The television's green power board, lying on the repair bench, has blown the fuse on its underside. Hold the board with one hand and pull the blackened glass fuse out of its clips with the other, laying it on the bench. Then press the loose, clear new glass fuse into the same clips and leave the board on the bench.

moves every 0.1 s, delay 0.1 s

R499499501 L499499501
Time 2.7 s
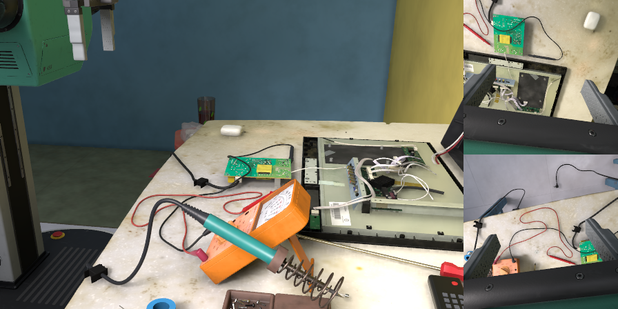C520 R442530459500600500517500598110e378489395 L513504520500600500517500598110e481462607

R499501501 L499501501
R499506501e501506500 L499506501e501508498
R499512501e501513500 L499513502e500515498
R499518501e501520500 L499519502e500522498
R500523501e502523500 L499524501e501525499
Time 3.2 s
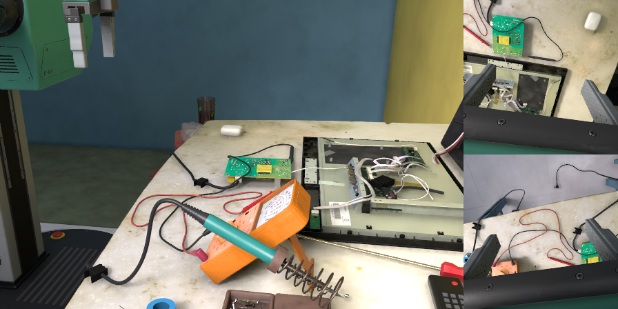C520 R442534459500600500517500598110e377492395 L513508520500600500517500598110e481465607

R499526502e502523500 L499525501e502525499
R499523502e501521500 L499523501e501523499
R499520501e501521500 L499520502e500522499
R499519501e501521500 L499520502e500522498
R499520501e501521500 L499519501e500522498
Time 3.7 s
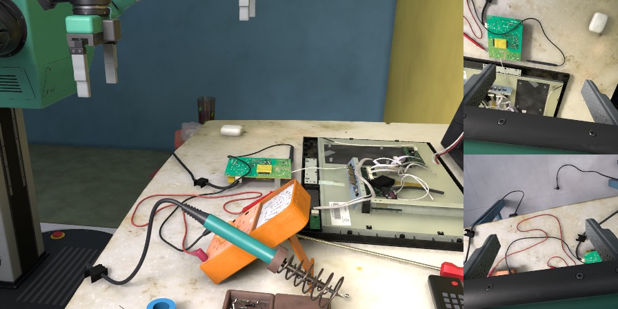C520 R442546459500600500517500598110e377504395 L513521520500600500517500599110e481477607

R500520501e501521500 L499520501e501523498
R500518501e501520500 L499518501e500522498
R499519501e501521500 L499520502e500522498
R499520501e501521500 L499520501e500522498
R499521501e501521500 L499521501e501523498
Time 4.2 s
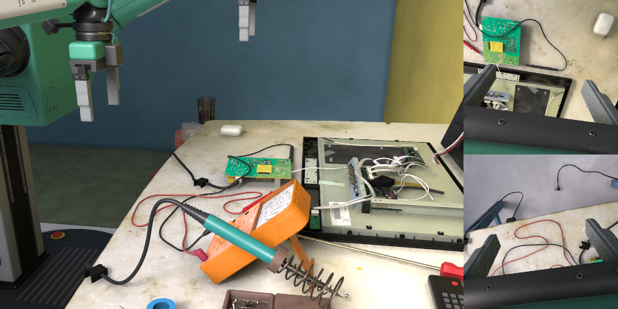C520 R442557460500600500517500598110e377515395 L513532520500600500517500599110e481488607

R499519501e501520500 L499519501e501522498
R499518501e501519500 L499518502e500521498
R499514501e501519501 L499514501e499519497
R499508501e501513501 L499508501e499514497
Re501506500 L499502501
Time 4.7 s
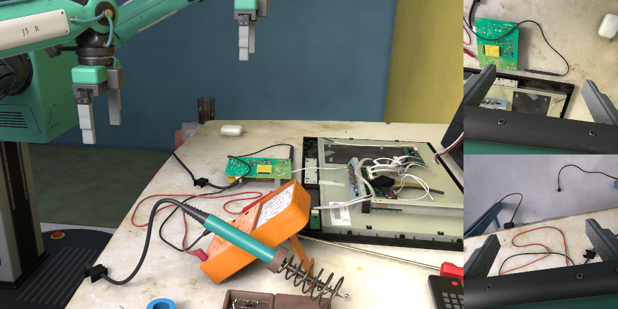C520 R442567459500600500517500598110e377525395 L513541520500600500517500598110e481499607

hold
hold
hold
hold
R509501499498496502495 L499502497494496501500
R519501496496492505486 L498503492487491503500
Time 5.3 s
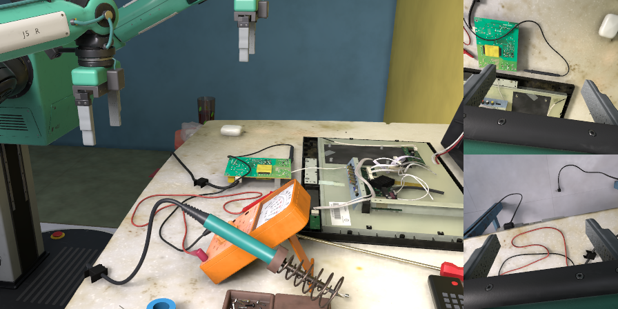C520 R442567459500600500517500599110e377527395 L513541519500600499517501599110e481500607

R531502494494489508500 L498503489480486506500
R537502493493486510491e544477514 L497501485475481508500
R541503492492484510500e548477518 L495497484472478512500
R541502491492484510491e547481520 L494492484471476514500
R541502490492484510500e547485522 L495487485471475517500
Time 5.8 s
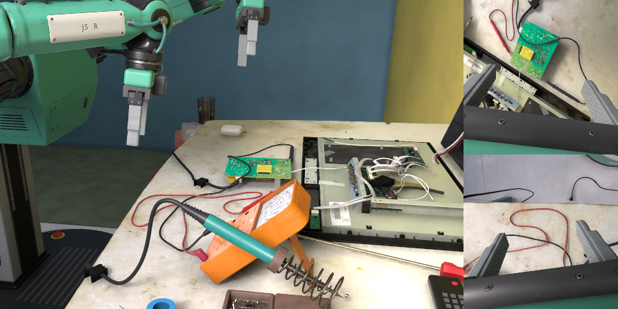C520 R460568455485598487492512599079e396517400 L512542512492591459483539590110e485508619

R541502490492484510491 L496483487472475519500
R542502490492484510500 L498480491473475522500
R542502490492484510491 L499477494474476524500e500520529
R542502490491483510500e542493530 L501475496474476525500
R541502489491483510493e540487535 L502475499474476527500
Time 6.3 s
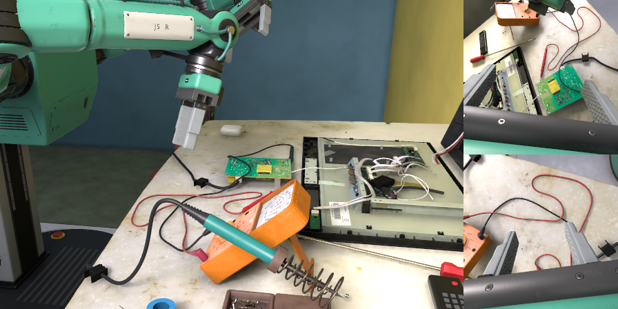C520 R482570449473591468462520590060e419512412 L511532506492557418431556546110e486519637

R541503487492484510500e536488535 L505476503475477528500
R540504485492485509497e534497532 L507477506476477529500
R539508481492484509500e533506529 L509479508476478530500
R537510478493485509497e530511526 L509483510476479531500
R537511477493485509500e528514525 L510487512477480532500
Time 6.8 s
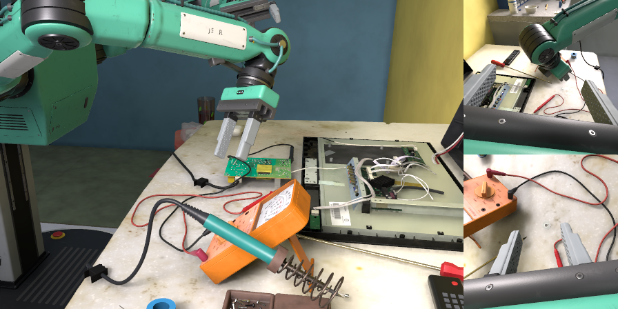C520 R503572440468579448435521573047e438509428 L515521509511517402402517492110e483521651

R537511476492485509496e527515526 L511491515477480532500
R538511476492485509500e527517527 L512496518478480532500e481459503
R538511476493485509497e525519527 L512502521478480532500e485470500
R538511476493485509500e524521527 L511509522479480531500e491483499
R537510476493485508496e523524527 L508514523481480530500e496493500
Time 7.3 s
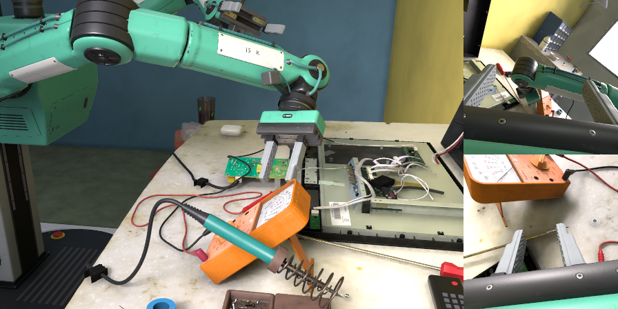C520 R523578428470567431415515551040e452516442 L521520518543495410420452464110e474503655

R537510476492484508500e521529526 L506520525482479529500e500499500
R536510476492484508500e519536522 L503525528482479529500e502504500
R530511476493486508500e515539516 L499530529483479527500e504507500
R521512476495489507500e510537509 L495533530484478526500e506510500
R511512474496493504500e504531502 L491536533485477525500e507513499
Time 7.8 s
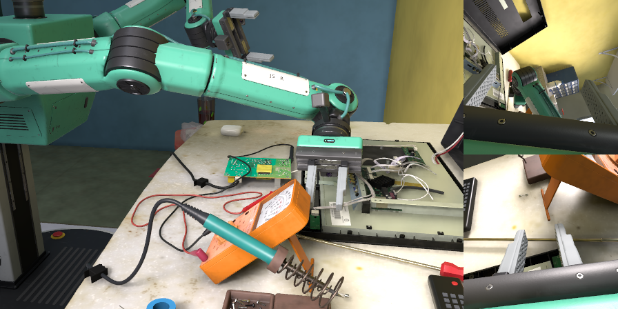C520 R541584415480553418404505527036e461531453 L524533532575501434471411466110e472502656

R504512473497496502497 L487538535486477523500e507514499
R499512473498497501497 L482539538487476520500e508514498
R497512475499497501500 L479538540489475518500e509515497
R496511475499497501500 L477533540492477515500e507513497
R496511475499497501500e497517492 L477528537494479512500e507512497
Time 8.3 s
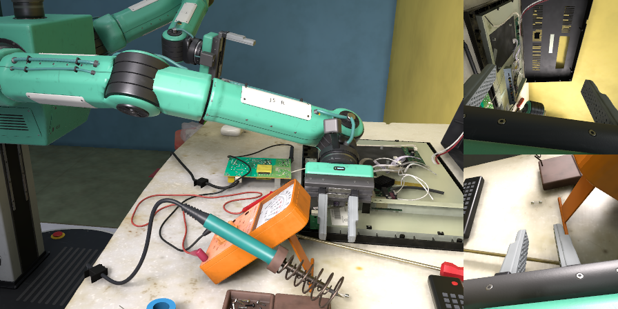C520 R543591402483550415402501520033e462541451 L516553552592521468518403486110e476508656

R497509480499497501500e498516494 L480520531496483508500e505509496
R497506486499498501500 L485514522497487505500e505506497
R498501494 L491506512499493503500
hold
hold
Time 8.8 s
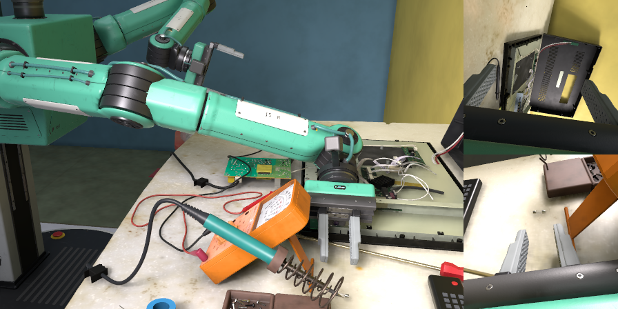C520 R542594394485548414401500517033e460545447 L508561564594531488531405496110e478512655

L500499499
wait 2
R498498501
hold
R498498501
hold
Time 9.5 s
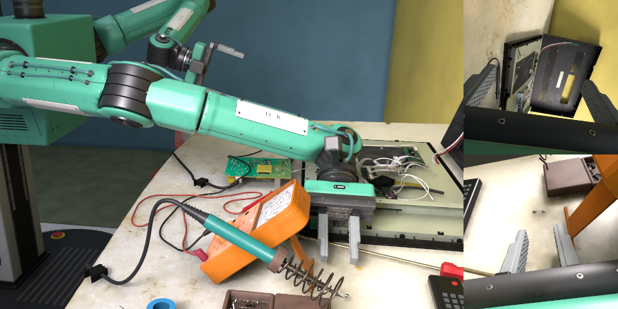C520 R542594395485548414401500517033e460545447 L508561564594531488531405496110e478512655

L499499500
hold
R498499498
R498499493
R497500488500501500497
R496502483
R496503481499501500500
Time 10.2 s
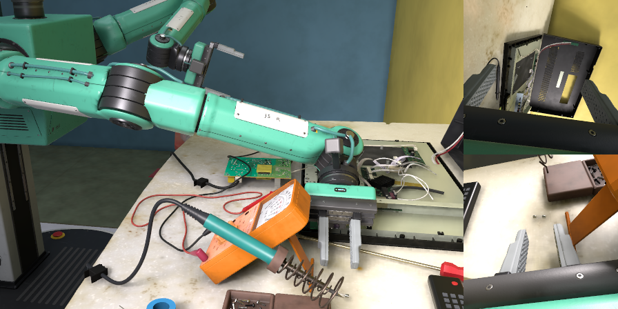C520 R541594391485548414402500518030e460546447 L508561564594531488531405496110e478512655

R496502480499501500500
R496501482
R496501485
R497501488
R497501491
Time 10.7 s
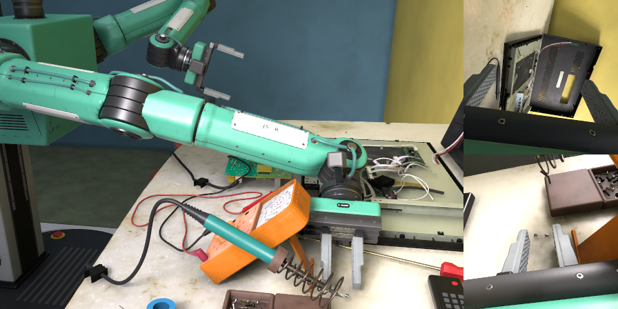C520 R540596382483548414402500519030e460550447 L508561564594531488531405496110e478512655

R497500495
hold
hold
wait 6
R498500501
R498501501
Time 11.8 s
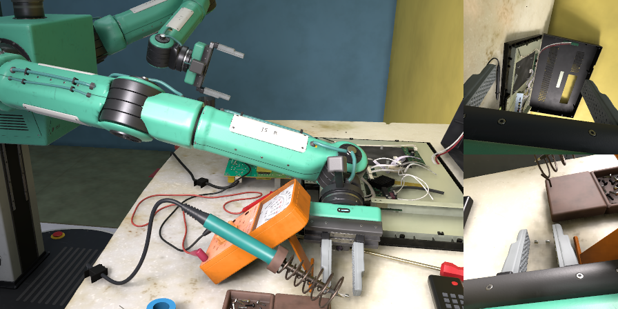C520 R540597380484548414402500519030e460551447 L508561564594531488531405496110e478512655

R498502502
R498501502
R498501502
R498498501
hold
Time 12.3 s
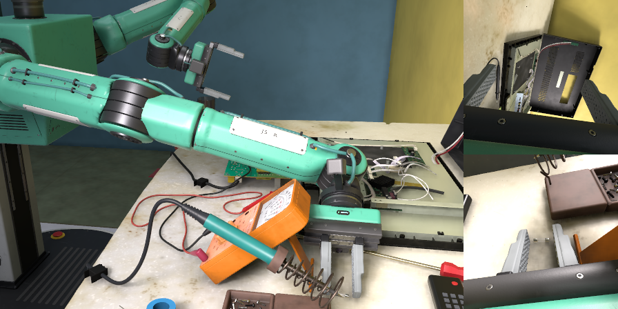C520 R540598380484547413402500519030e460552447 L508561564594531488531405496110e478511655

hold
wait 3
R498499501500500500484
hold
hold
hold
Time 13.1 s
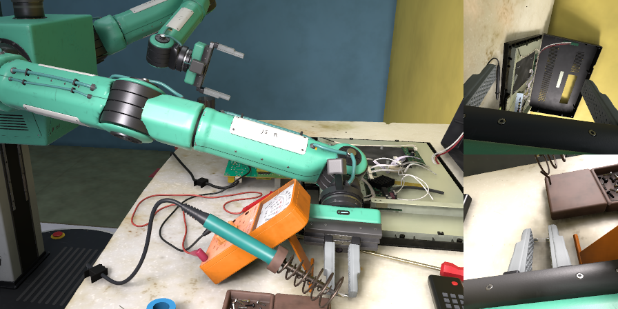C520 R540598380484548414402500519019e460552447 L508561564594531488531405496110e478512655

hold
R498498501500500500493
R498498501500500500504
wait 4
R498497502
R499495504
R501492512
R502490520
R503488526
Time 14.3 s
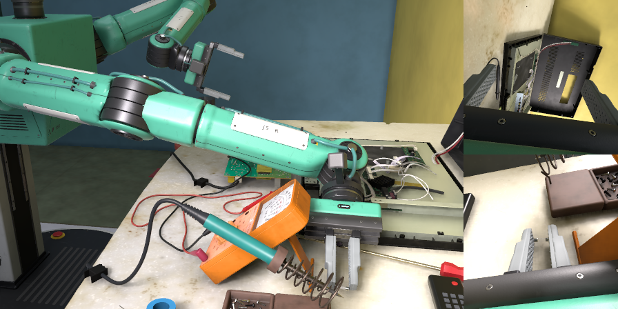C520 R541596383484548414402500518019e460551447 L508561564594531488531405496110e478512655

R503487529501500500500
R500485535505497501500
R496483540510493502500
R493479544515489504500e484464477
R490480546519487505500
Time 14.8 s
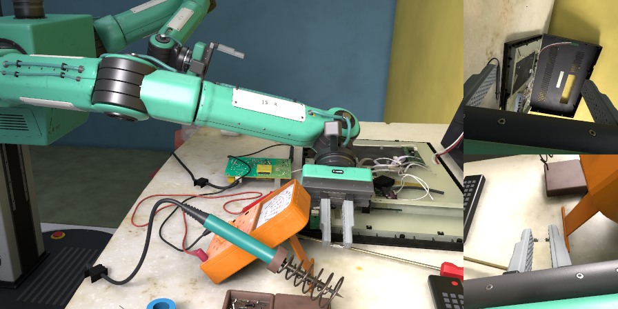C520 R541589400489555417401497511020e458541443 L508561564594531488531405496110e478512655

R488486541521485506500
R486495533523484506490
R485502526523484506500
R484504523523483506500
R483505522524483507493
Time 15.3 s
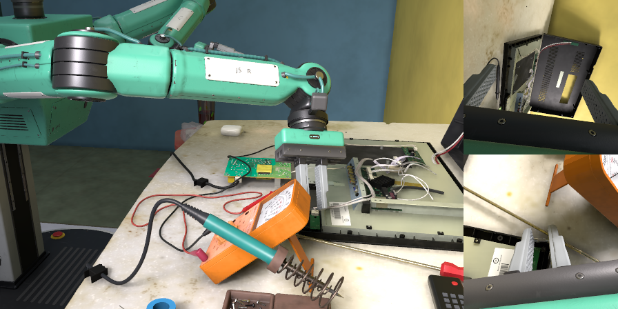C520 R535586419502582442403488480019e446530429 L508561564594531488531405496110e478512655

R483505522524483507500
R483505523524483506500
R483505523523483506504e485507485
R483507521522484506500
R485509518519486505500
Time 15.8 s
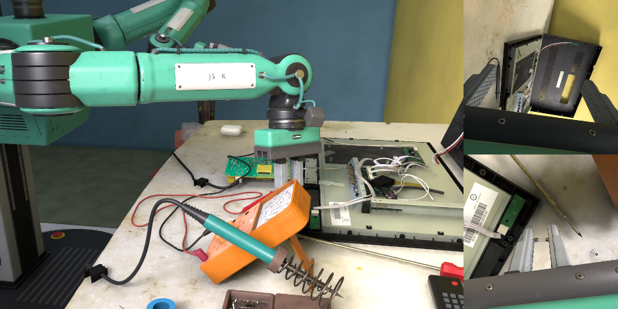C520 R527589431504598482416493447019e436532418 L508561564594531488531405496110e478512655

R488515512513491503500
R490519508507495502500
R493518504503498501500
R496513503502499501500
R498506501
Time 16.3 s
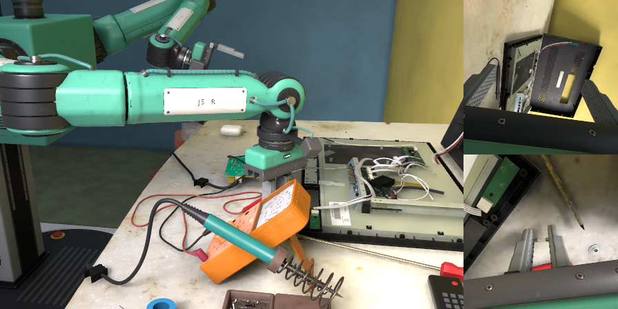C520 R522597436501600499423500436019e432538414 L508561564594531488531405496110e478512655

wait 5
R500499501
hold
R500499501
hold
hold
hold
R499501500500499500500
R499503500
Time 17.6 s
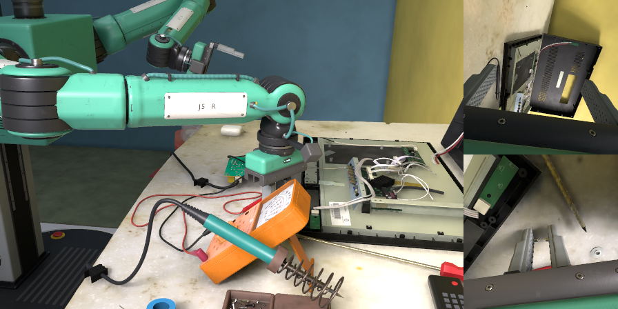C520 R522599436500600500423500436019e432539414 L508561564594531488531405496110e478512655

R499505500
R499505501
R499503501500500500511
R499499501
hold
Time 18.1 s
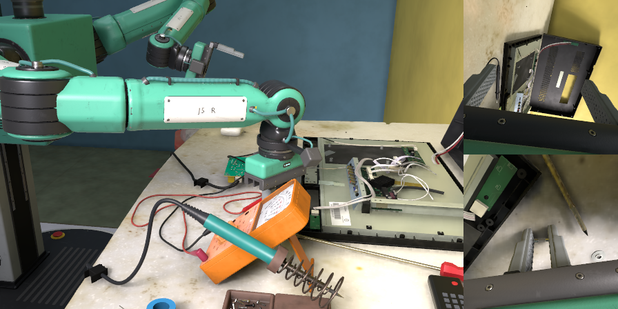C520 R522600436500600500424500435020e432540414 L508561564594531488531405496110e478512655

hold
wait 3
R500497500 L499498501
R499493500e502495502 L499494501e500496500
R499486501e502488502 L499487500e501488500
R499479501e502481502 L499479500e501481500
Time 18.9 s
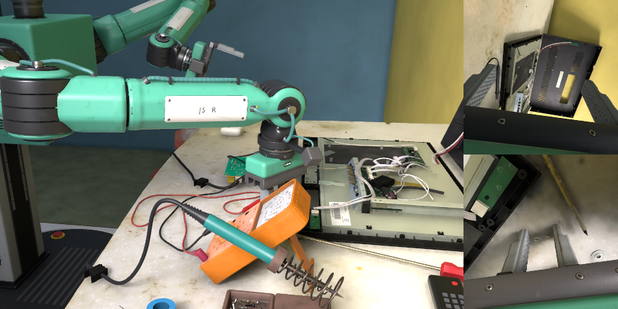C520 R522600436500600500424500435030e432540414 L508560564594531488531405496110e478511655

R499474501e502478502 L499474501e500478501
R499471501e502477502 L499472501e499476502
R499473500e502478502 L499474501e499477501
R499477500e502479502 L499478501e500480500
R500479500e502480502 L500479501e501481500
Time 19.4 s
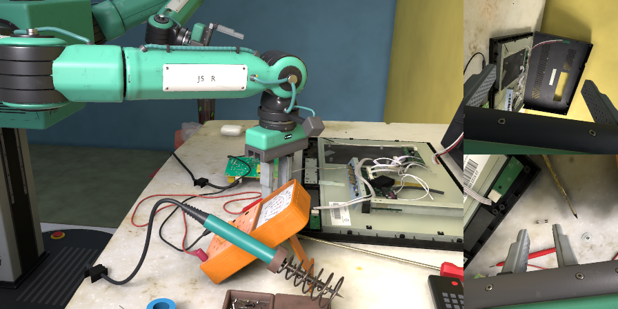C520 R522587436500600500424500435030e432528414 L508548564594531488531405496110e477499655

R500478501e503480502 L500478501e501480500
R499476501e502478502 L499476501e500478500
R499478501e502479502 L498478500e501480499
R499477501e502480502 L499478500e501480499
R499479501e502480502 L500479501e501480500
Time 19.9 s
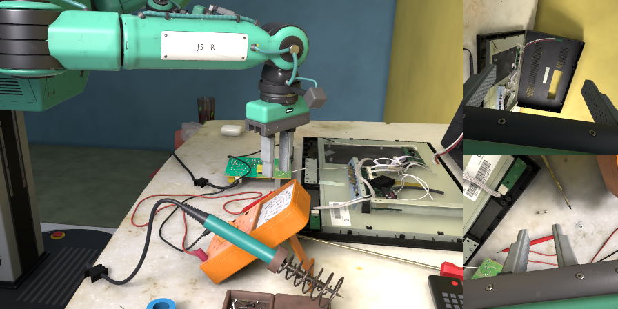C520 R522575436500600500424500435030e432516414 L508536564594531488531405496110e477488655

R499483501e502481502 L499483501e502481499
R499490500e503488502 L498490501e502489498
hold
hold
hold
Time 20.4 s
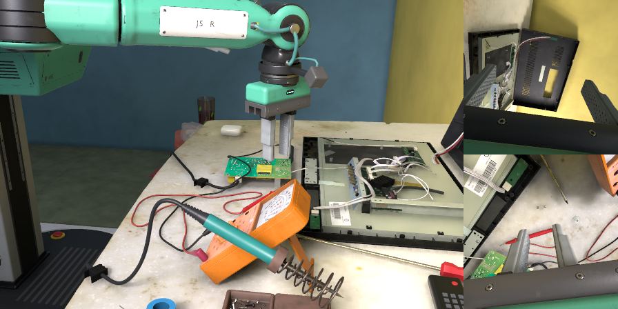C520 R522569436500600500424500435030e432509414 L508530564594531488531405496110e478480655

R499497501
hold
R498497508500501500500 L499504497
R495497521500503500500 L498514492
R492496537500505500500 L496526485
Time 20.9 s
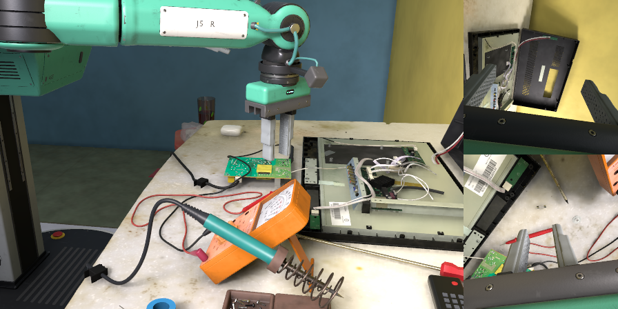C520 R522569437500600500423500436030e432509414 L508530563594531488531405496110e478481654

R490496552500507500500 L495536480e520521464
R488495561500509500500 L494541476e521526459
R487495562500509500500 L494542475e519529459
R487496560500509500503 L493543475e516532459
R488499558500509500500 L493544474e513533459
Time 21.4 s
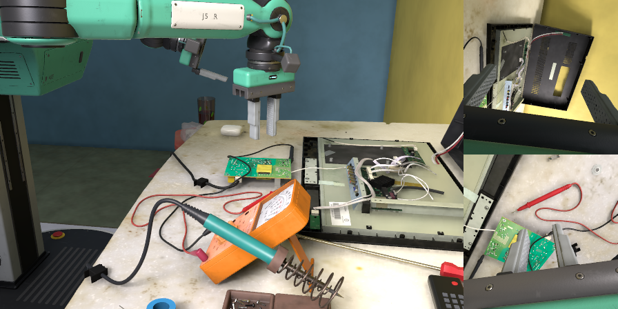C520 R517567462500600500416500446030e436507418 L506549552594531488531405496110e488492636

R489506551500508500500 L494538477e509531466
R491516541501505500500 L496528484e505522476
R493525532501503500500 L497516490
R494530526501502500500e513511514 L498506496
R495529522500502500500e511511512
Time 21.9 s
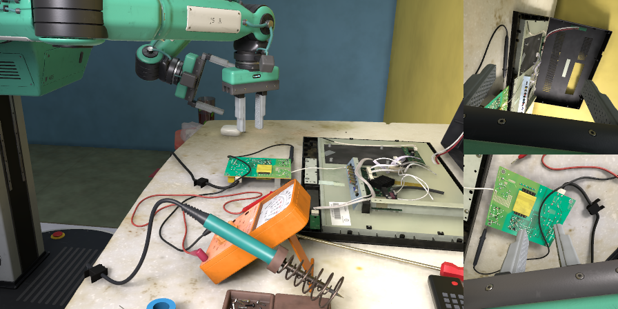C520 R513574486500600500410500456033e444509425 L503566542594531488530405496110e492505620

R496522516 L499499502
R497512510500501500500
hold
hold
hold
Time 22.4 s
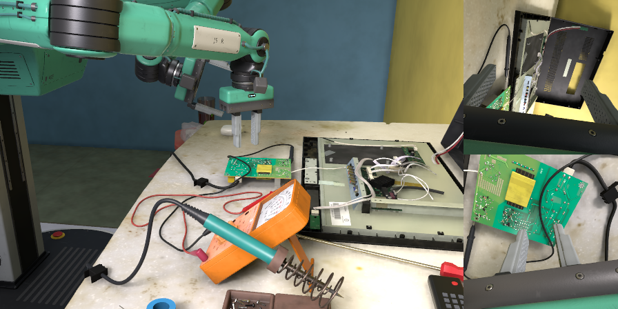C520 R512584493500600500409500459033e448513429 L503567542594531488531405496110e492505620

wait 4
L499498501
hold
L499499501
hold
R499500500500500500492
R499504499
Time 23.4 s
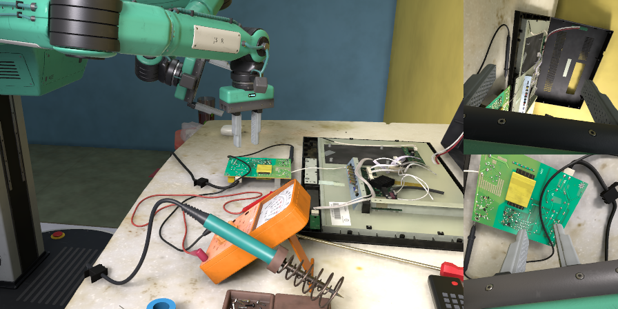C520 R512584493500600500409500459033e448513429 L503566542594531488531405496110e492505620

R500510498500501500482
R500516498500502500500
R499520498500502500500
R499519498
R500515499
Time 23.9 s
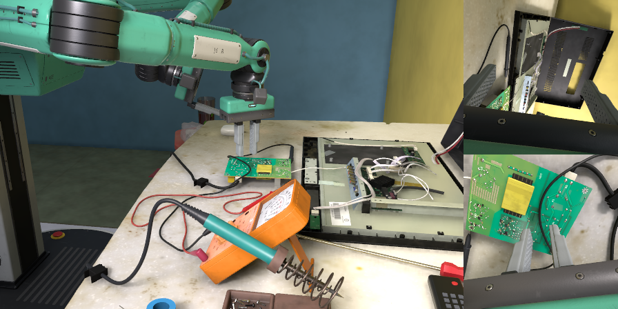C520 R512590492500600500408500460015e448517429 L503566542594531488531405496110e492505620

R499510501
R499505501
R499501501
R499500500500500500485
hold
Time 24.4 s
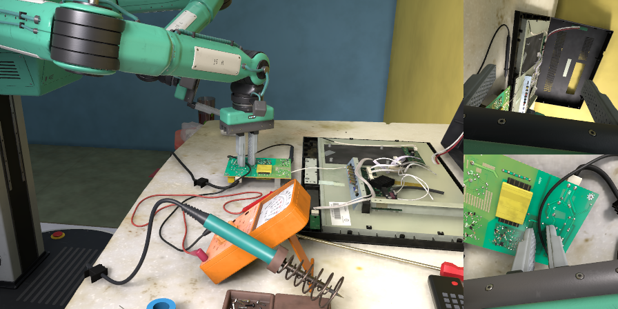C520 R512595492500600500408500461015e448519429 L503566542594531488531405496110e492505620

hold
hold
R499500501
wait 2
R499495501
R497491502500501500500
R488490506500506500500e499493498
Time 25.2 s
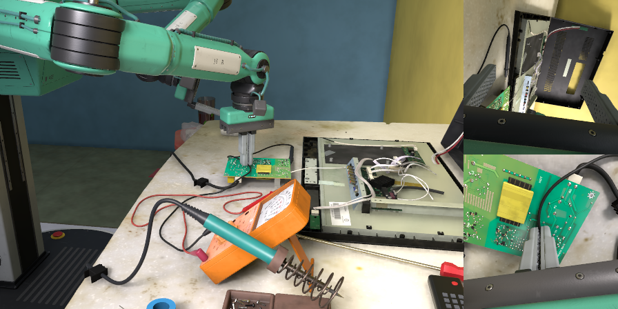C520 R512594492500600500408500461002e448519429 L503566542594531488531405496110e492505620

R478493511500511500500e497493496
R471496515500513501500
R468498517500515501500
R467500518500516501500
R468500517500515500500
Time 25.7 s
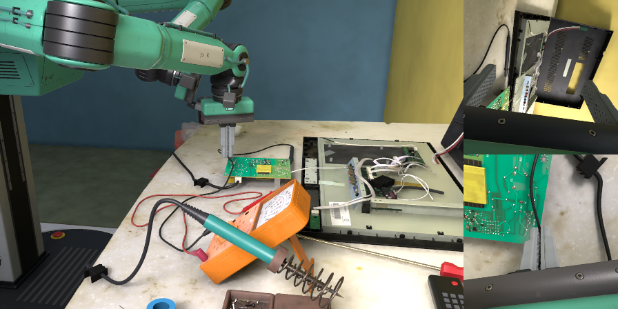C520 R499592498500600500402500481002e446517427 L503566542594531488531405496110e492505620

R471503516500513500500
R475507513500510500500e500503500
R480513510
R486516507
R491515506
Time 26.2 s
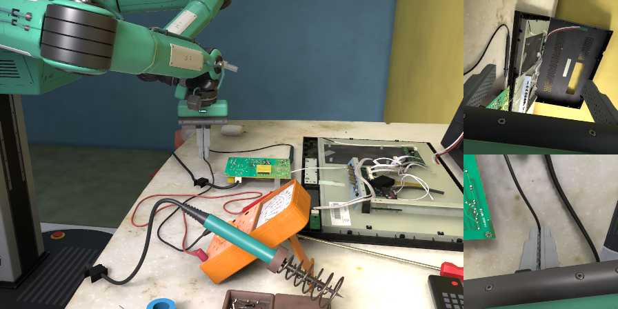C520 R487596505500600500400500499002e445518426 L503566542594531488531405496110e492505620

R494510504
R496505502
R499501501500501500511
R504499500
R508499499500500500519
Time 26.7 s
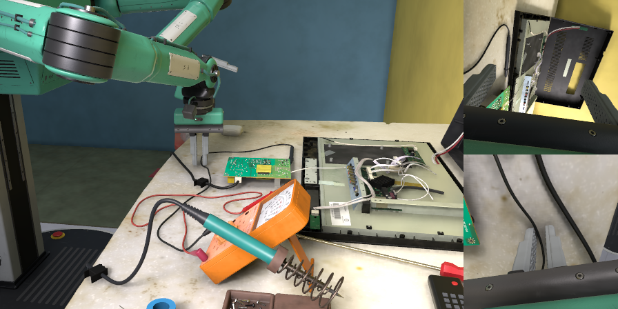C520 R485600506500600500400500499013e446522427 L503566542594531488531405496110e492505620

R511500499
R511500499500500500521
R510499500
R508499499
R504499500
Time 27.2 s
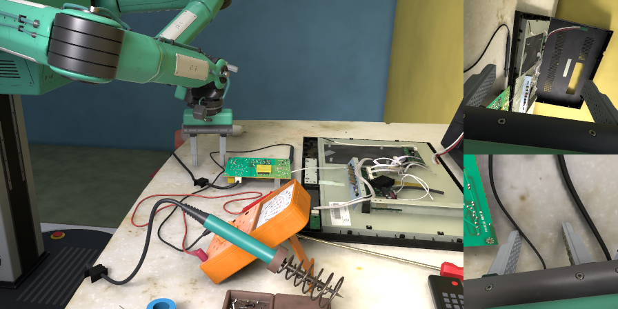C520 R491601506500600500400500499053e447522428 L503566542594531488531405496110e492505620

R501499500
hold
hold
R500490500
R500480500 L499499499
R500471499e499484497 L498501490
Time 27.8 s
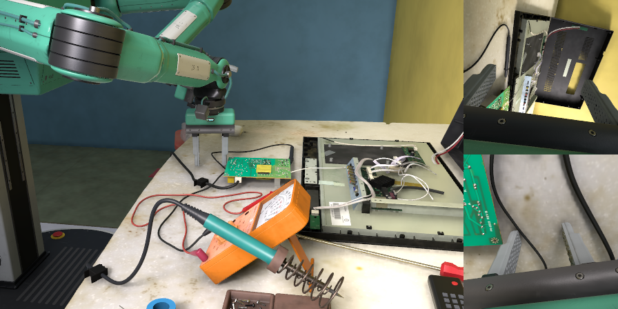C520 R492600505500600500400500499053e447522428 L503566542594531488531405496110e492505620

R500467497500500500495e498480496 L497505478
R505467490500500502500 L496508466
R510470481500501504490 L495509457
R515476471500503507500 L494511453e497516456
R519479464500504508492 L494511452e494515454
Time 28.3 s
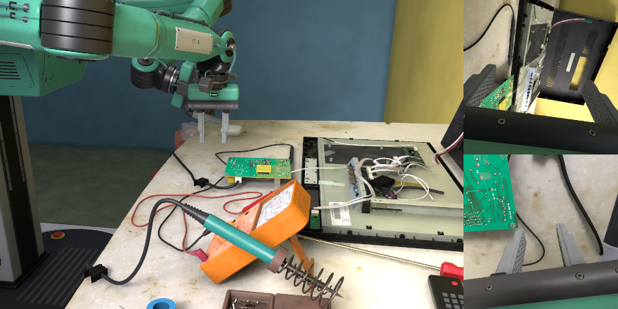C520 R494584501497600500400497500039e445513426 L502569529594531488531405496110e492510607

R520481462500504508500 L494510452e492514456
R520480462500503508491 L494510455e490516459
R520479462500503509500 L495508464e491512468
R521480462500504509492 L496505475
R520481463500504508500 L498502488
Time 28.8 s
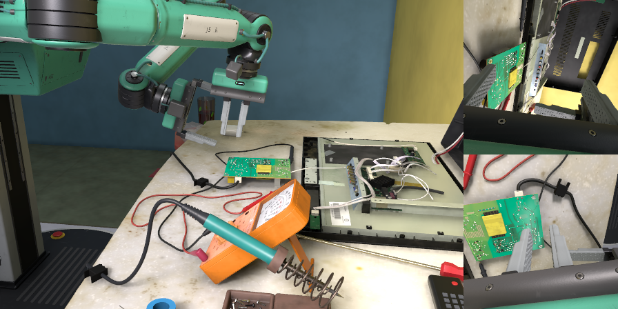C520 R504573481482598502402482506022e442509423 L499575505594531489531405496110e487518585

R519480464500504508496
R515483471499503506500
R511488480499502504500
R505494490
hold
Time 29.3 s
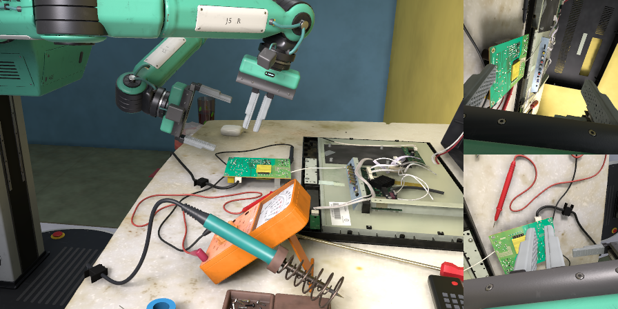C520 R513565465470595504405470512010e444507425 L499576502594531488531405496110e486519583

R499499501
hold
hold
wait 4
L500504495
L501509489500499500500
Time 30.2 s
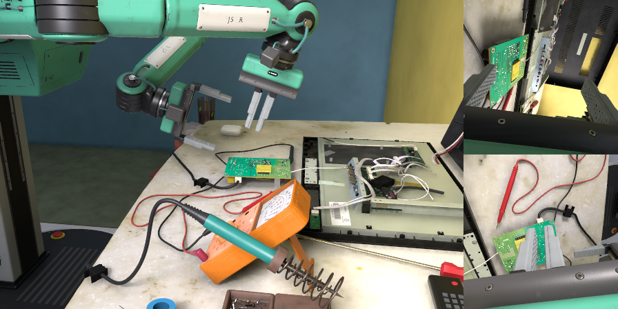C520 R513565464470595504405470512010e445507426 L499576502594531488531405496110e486519583

L502514483
L504515480500499500500
L506515482500499500500
R499499502 L508512486
L511508492
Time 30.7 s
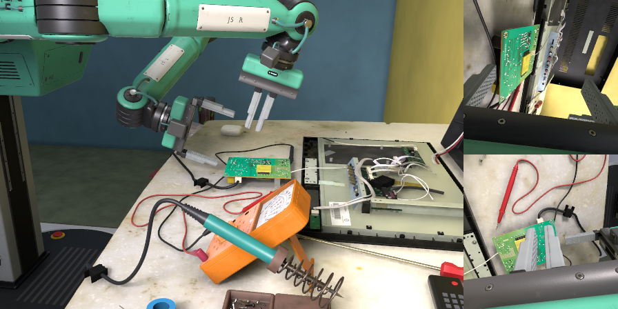C520 R513565464470595504405470512010e445507426 L500583493595531490531405497110e483525576

L514504497e499499497
L515502499e501498502
L515501499e501502503
L512501500e501502503
L508500501
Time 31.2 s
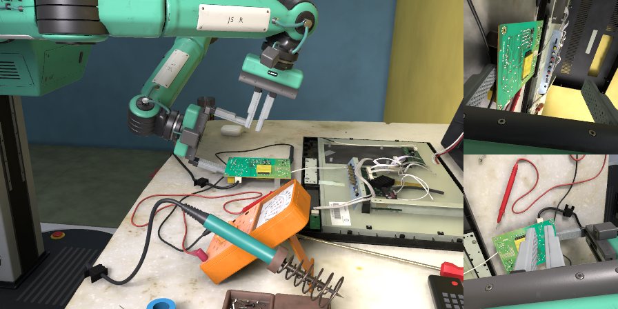C520 R513565464470595504405470512010e445507426 L508586490595531490531405496110e482526575

L503499501
hold
L500499501500500500478
hold
L499499501
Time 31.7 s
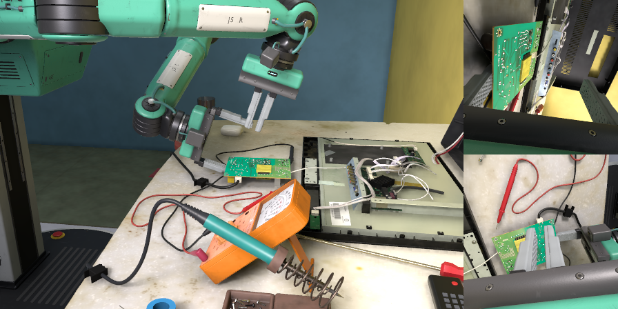C520 R513565464470595504405470512010e445507426 L510586490595531490531405496095e483526575

hold
L499499500500500499472
L499500500
L499501501499500500466
L499501501
